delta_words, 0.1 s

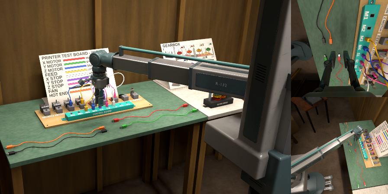R -199 762 1673, 0 100 -1, -53 1 85, 23. Base. Camera 1691, 2 40 92, 100 -4 0

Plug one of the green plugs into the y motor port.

R right 43 down 13 near 3 tipnear 11 ccw 2 tipleft 17 B500500500
